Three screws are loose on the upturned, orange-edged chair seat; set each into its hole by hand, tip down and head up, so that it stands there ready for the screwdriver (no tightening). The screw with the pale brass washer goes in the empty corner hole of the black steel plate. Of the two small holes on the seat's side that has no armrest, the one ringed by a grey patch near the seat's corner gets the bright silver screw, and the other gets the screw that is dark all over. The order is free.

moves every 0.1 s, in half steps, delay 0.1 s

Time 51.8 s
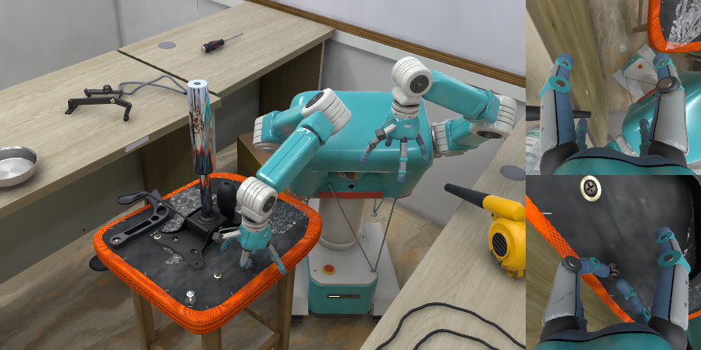C536 R501737486496599509541494591020t500483611i575500622m500516612r415500618e544662536 L583679511500600501400500498126t500573623i573500623m500427623r427500623e644659532

R487462494497484499500i514500492m500505499e495498499
R467470480496476498500i511500492r494500495e488512484
R448484468495470496500i509500493r495500495e471524463
R438494462494466494500r497500497e461526458
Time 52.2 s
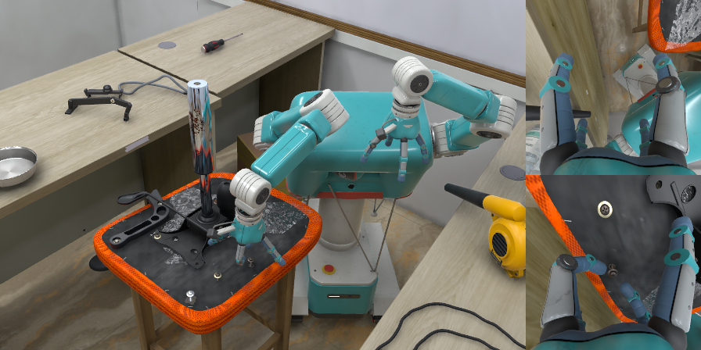C536 R496731482496600506528495596030t500479611i590500613m500522611r408500613e543662536 L583679511500600501400500498126t500573623i573500623m500427623r427500623e644659532

R438496462494464494500i504500497r497500497e457528458
R447498469495464496500r498500498e457526463
R458502476495466496500i501500499r498500498e468522473
R476504486496474498500e481516483
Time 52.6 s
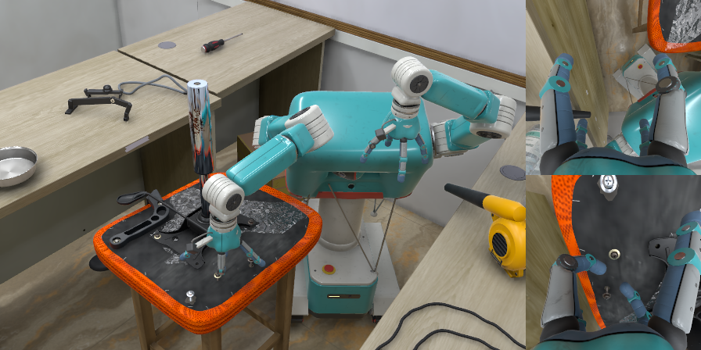C536 R483731474499600502498498600030t500478611i596500609m500522611r410500614e532669526 L583679511500600501400500498126t500573623i573500623m500427623r427500623e644659532

R490508494496482498500e492510491
R499506498r496500497e500506496
hold
hold
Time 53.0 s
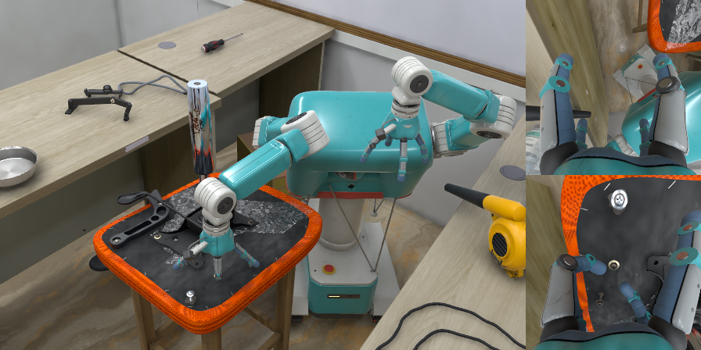C536 R482733473501600500490500600030t500478611i596500609m500522611r408500613e531670524 L583679511500600501400500498126t500573623i573500623m500427623r427500623e644659532

Rr497500497
Rr497500497
Rr497500497
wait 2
R498502501
R498510501e508516493
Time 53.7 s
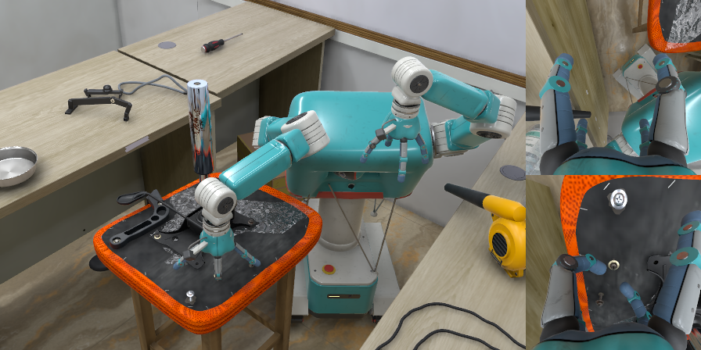C536 R482733473500600500490500600030t500478611i596500609m500522611r407500612e531670524 L583679511500600501400500498126t500573623i573500623m500427623r427500623e644659532

R499522503e513528487
R501526502e515532486
R501522502e512532486
R501514502e511524491
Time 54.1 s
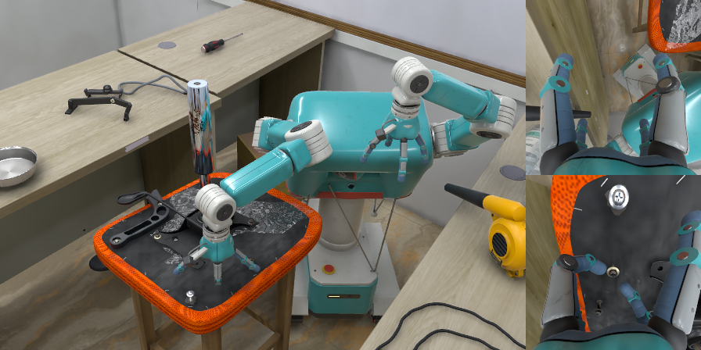C536 R481738473500600500491500600030t500478611i596500609m500522611r407500612e533675522 L583679511500600501400500498126t500573623i573500623m500427623r427500623e644659532

hold
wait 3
R500498500
hold
hold
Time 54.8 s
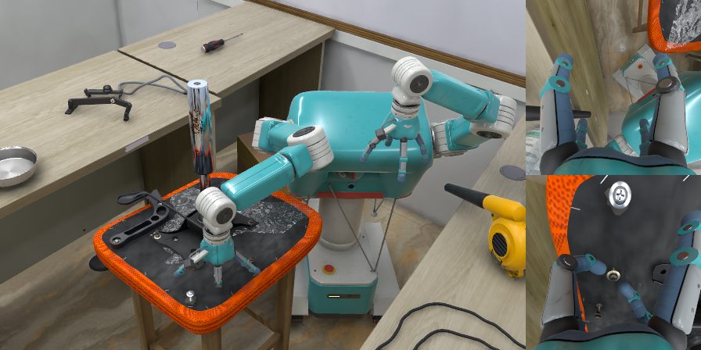C536 R482740473500600500491500600030t500478611i596500609m500522611r407500612e534678521 L583679511500600501400500498126t500573623i573500623m500427623r427500623e644659532

hold
Rt500505500m500495500
hold
Rm500495500
Rt500504500m500495500
Rt500504500m500495500
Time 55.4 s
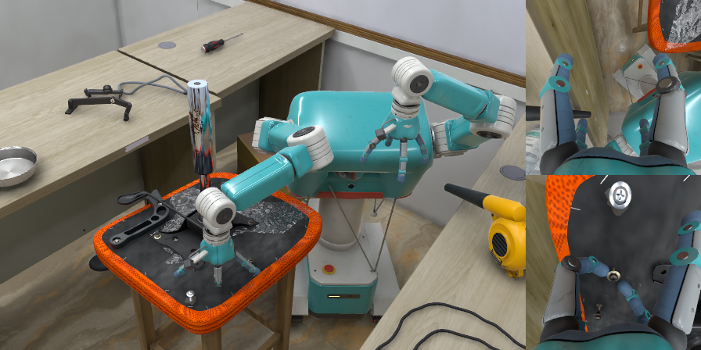C536 R481740473500600500491500600022t500483611i596500609m500518611r407500612e534678521 L583679511500600501400500498126t500573623i573500623m500427623r427500623e644659532

Rt500504500m500495500
Rt500504500m500495500
Rt500501500m500497500
Rt500502498i500500501m500497497
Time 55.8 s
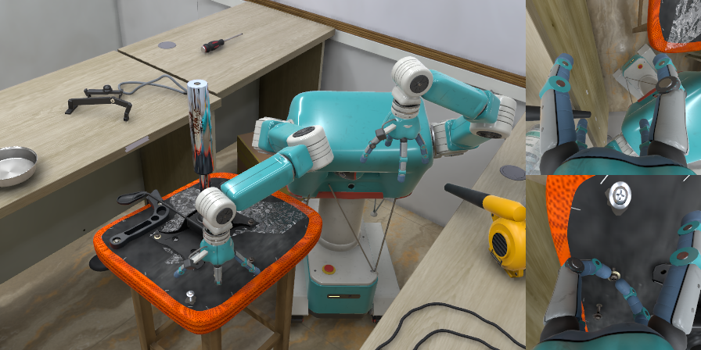C536 R482740473500600500491500600013t500487612i596500609m500513612r407500611e534678521 L583679511500600501400500498126t500573623i573500623m500427623r427500623e644659532

Rt500503497i497500502m500494495r499500499
Ri496500504m500495496r501500501
Rt500504498i495500504m500494497r502500501
Ri495500504r501500501
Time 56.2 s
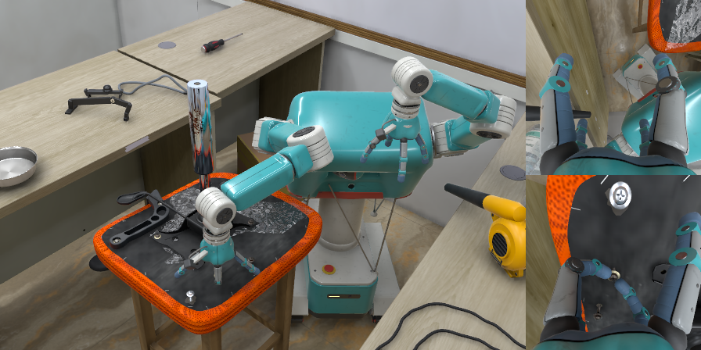C536 R482740473500600500491500600012t500487611i594500610m500512611r408500612e534678521 L583679511500600501400500498126t500573623i573500623m500427623r427500623e644659532

Ri495500504m500495497r501500501
Ri495500504r503500502
R499492503500498500500m500494497r501500501
R499484503i498500501r501500500
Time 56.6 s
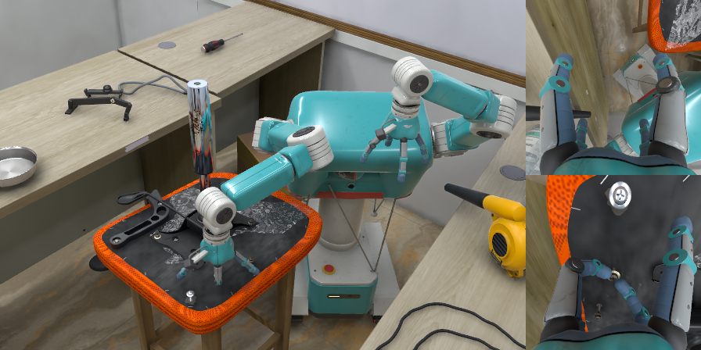C536 R482739473500600500491500600012t500487611i589500615m500512611r410500614e534678521 L583679511500600501400500498126t500573623i573500623m500427623r427500623e644659532

R498468504500494500500i501500499r501500501e503506498
R491450508500486500500i501500499
R474454522500480500500i499500501r503500502
R449468547500478500500r500500499
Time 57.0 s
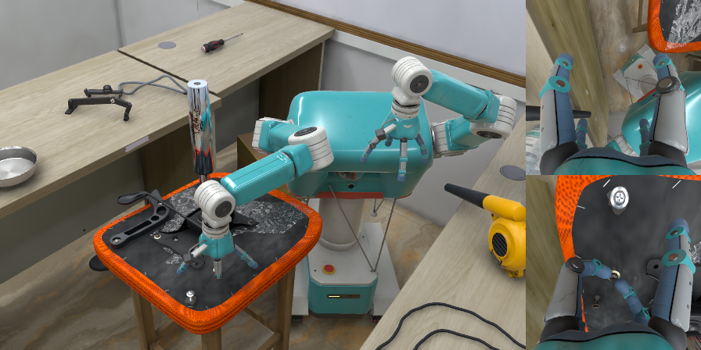C536 R480732474500600500483500598012t500487611i587500616m500512611r411500615e533676522 L583679511500600501400500498126t500573623i573500623m500427623r427500623e644659532

R441494553500478500500
R448512545500478500500i501500499r501500500e476484503
R466520529500484500500i502500498r503500502
R488520514500492500500
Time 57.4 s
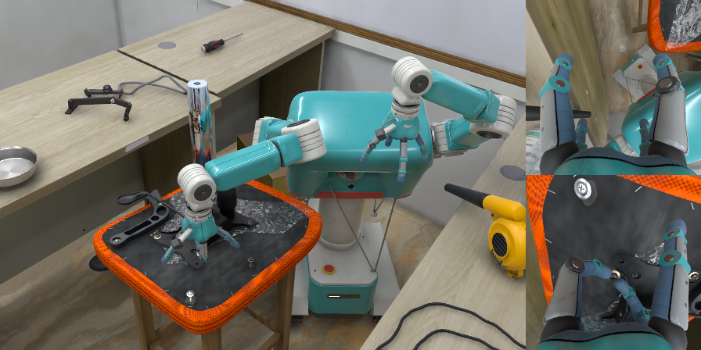C536 R469732483500600500468500595012t500487611i586500617m500512611r412500615e529672522 L583679511500600501400500498126t500573623i573500623m500427623r427500623e644659532

R498516504i499500500
Ri497500502
hold
R501496502
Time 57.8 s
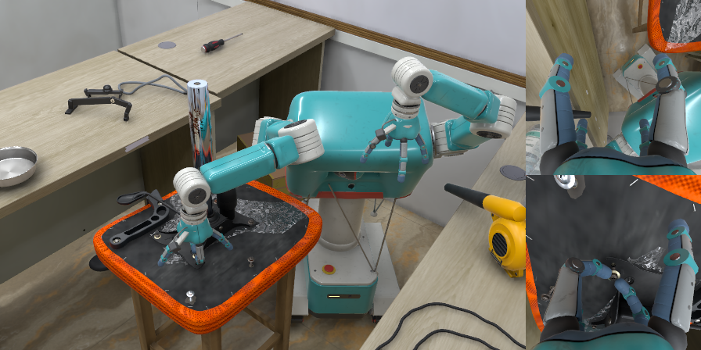C536 R467735485500600500465500594012t500487611i586500616m500512611r415500617e529673522 L583679511500600501400500498126t500573623i573500623m500427623r427500623e644659532

hold
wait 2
R501500502
R501504502500498500500
R500506500
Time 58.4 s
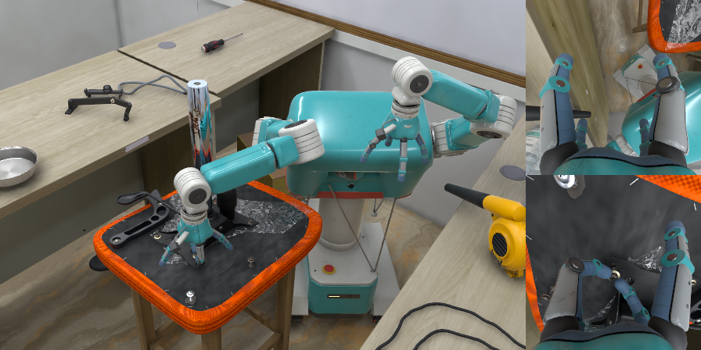C536 R468736485500600500465500594012t500487611i584500617m500512611r416500617e529673522 L583679511500600501400500498126t500573623i573500623m500427623r427500623e644659532

R500504500
R499502503
R499502503
R500502500
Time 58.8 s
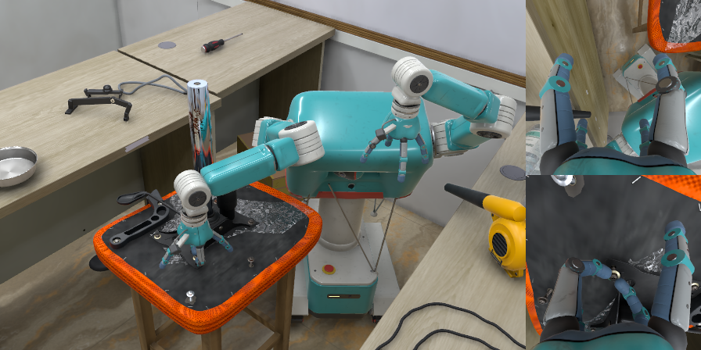C536 R468737485500600500464500593012t500487611i584500617m500512611r416500617e529674521 L583679511500600501400500498126t500573623i573500623m500427623r427500623e644659532

R500504500
R501506502
R499506503
R498504501
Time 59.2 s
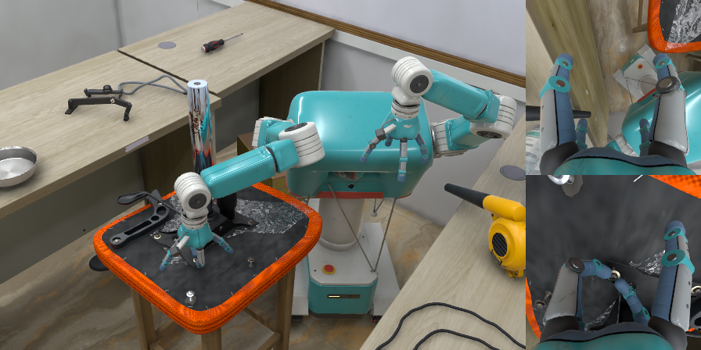C536 R468739485500600500464500593012t500487611i584500617m500512611r416500617e529675521 L583679511500600501400500498126t500573623i573500623m500427623r427500623e644659532

R500504500
R501502502
hold
hold
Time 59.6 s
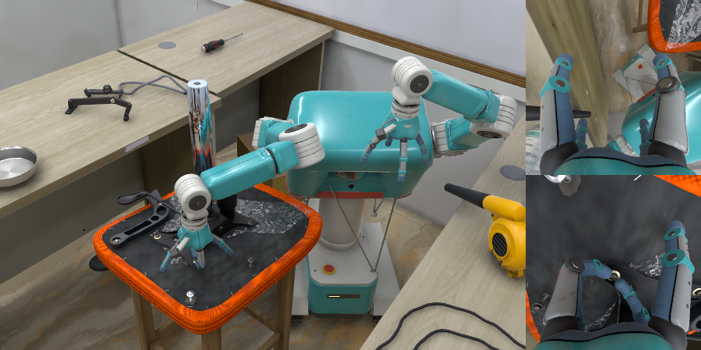C536 R468740485500600500464500593012t500487611i584500617m500512611r416500617e529675521 L583679511500600501400500498126t500573623i573500623m500427623r427500623e644659532

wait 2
Rt500502499m500497498
R501496502t500499500m500499500
R501494502t500498500m500502500
R500490500t500497500m500503500
R500484500t500496500m500505500e499490505
R498476501t500489500i506500496m500512500r494500496
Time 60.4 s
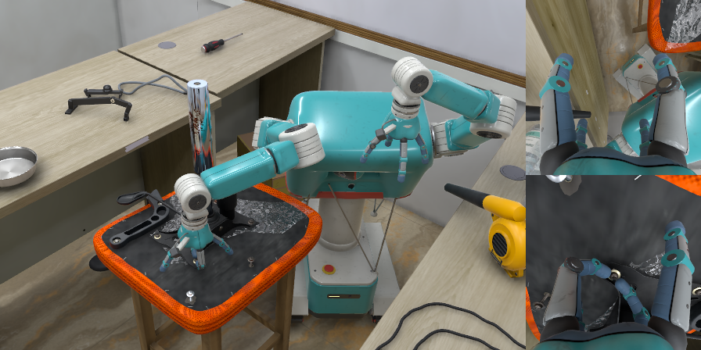C536 R468739485500600500464500593016t500485611i584500617m500514611r416500617e529675521 L583679511500600501400500498126t500573623i573500623m500427623r427500623e644659532

R499462503t500486500i509500494m500515500r492500494
R501446502i509500493r491500494
R510434494i506500495r493500495e499476514
R520428483i503500497e500476516
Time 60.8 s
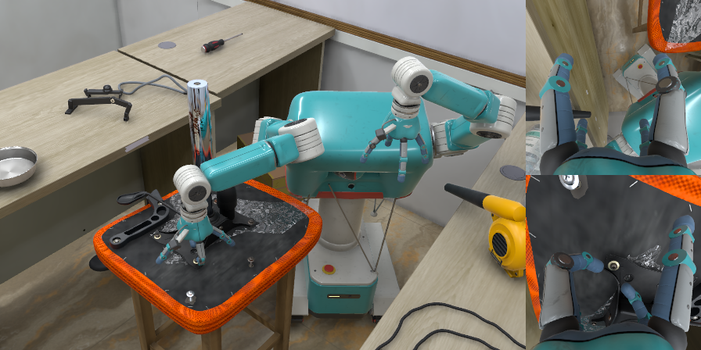C536 R468732485500600500464500593041t500472611i592500612m500527611r409500612e529672522 L583679511500600501400500498126t500573623i573500623m500427623r427500623e644659532

R528438477r498500498
R531456475
R526472480
R514482489r498500498
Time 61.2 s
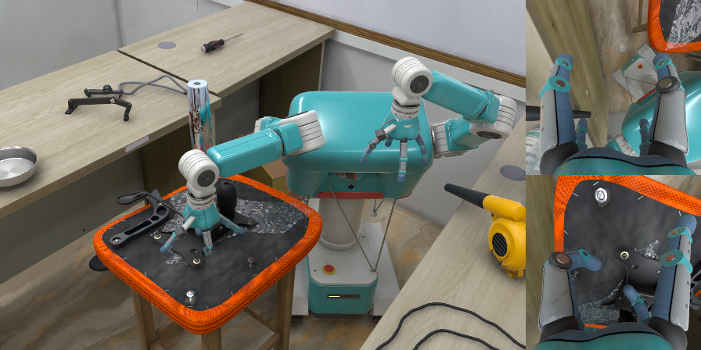C536 R474719479500600500464500593046t500470611i592500612m500530611r406500610e530669525 L583679511500600501400500498126t500573623i573500623m500427623r427500623e644659532

R507490496r497500497
hold
hold
hold
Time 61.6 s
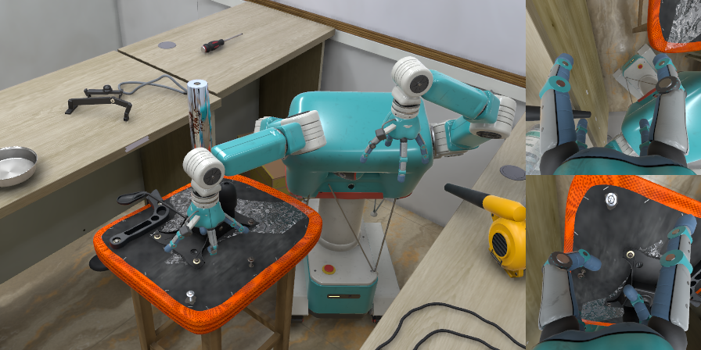C536 R475717478500600500464500593046t500470611i592500612m500530611r406500611e530669525 L583679511500600501400500498126t500573623i573500623m500427623r427500623e644659532

hold
hold
hold
hold
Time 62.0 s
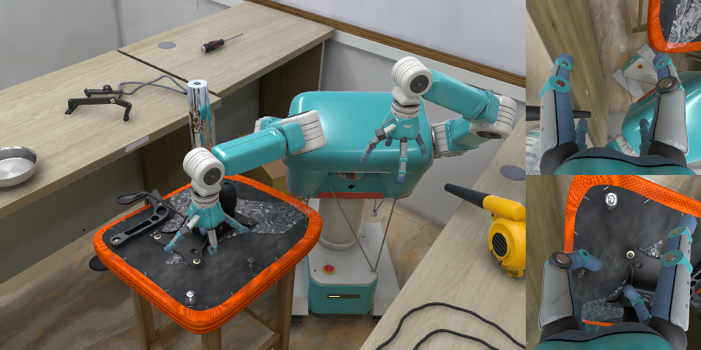C536 R475717478500600500464500593046t500470611i592500612m500530611r406500611e530669525 L583679511500600501400500498126t500573623i573500623m500427623r427500623e644659532

hold
hold
hold
hold
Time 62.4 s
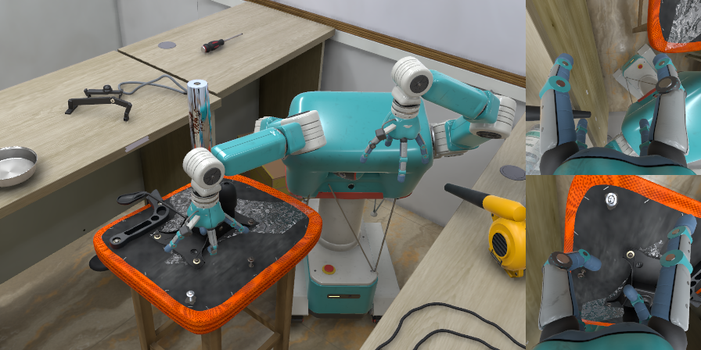C536 R475718478500600500464500593046t500470611i592500612m500530611r406500611e530669525 L583679511500600501400500498126t500573623i573500623m500427623r427500623e644659532

done
